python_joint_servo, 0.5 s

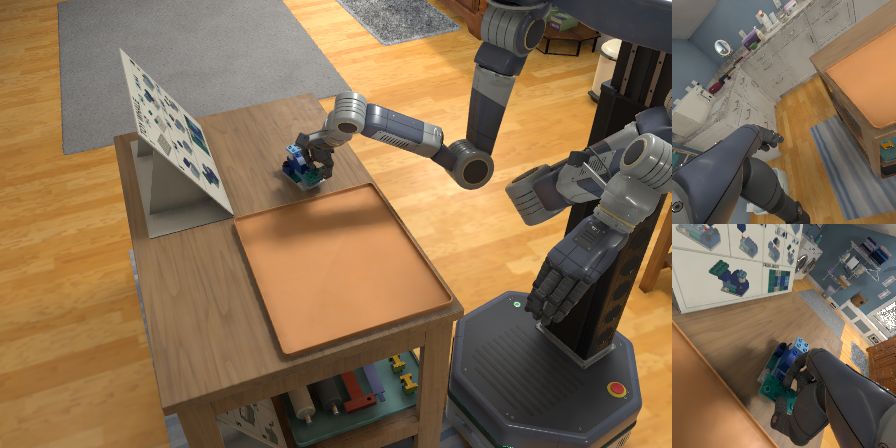R joints -8 25 30 96 -45 -96 51, 444 -411 48, 0 1 -100, 7 -100 -1, 8, tips 18 30 108, 18 61 108, 6 45 62, -10 43 56, -22 42 51. L joints -44 49 65 135 -31 -116 -51, 382 238 180, 0 0 -100, -100 0 0, 96, tips 15 12 123, 21 -106 124, 4 -106 125, -13 -107 122, -28 -104 102. Torso joints 539. Camera 1009 638 920, -38 -66 -65, -84 53 -5
right.servo_j([-0.144, 0.439, 0.522, 1.679, -0.786, -1.679, 0.891])
right.gripper.move(0.008)
right.move_thumb(0.018, 0.030, 0.108)
right.move_index(0.018, 0.061, 0.108)
right.move_middle(0.006, 0.045, 0.062)
right.move_ring(-0.010, 0.043, 0.056)
right.move_little(-0.022, 0.042, 0.051)
left.servo_j([-0.765, 0.862, 1.142, 2.362, -0.541, -2.018, -0.892])
left.gripper.move(0.096)
left.move_thumb(0.015, 0.012, 0.123)
left.move_index(0.021, -0.106, 0.124)
left.move_middle(0.004, -0.106, 0.125)
left.move_ring(-0.013, -0.107, 0.122)
left.move_little(-0.028, -0.104, 0.102)
torso.move(0.539)

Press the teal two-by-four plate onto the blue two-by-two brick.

right.servo_j([-0.088, 0.499, 0.569, 1.643, -0.703, -1.717, 0.812])
right.gripper.move(0.000)
right.move_thumb(0.017, 0.038, 0.104)
right.move_index(0.019, 0.055, 0.105)
right.move_ring(-0.010, 0.042, 0.056)
right.move_little(-0.021, 0.041, 0.052)
left.servo_j([-0.768, 0.862, 1.141, 2.359, -0.543, -2.015, -0.889])
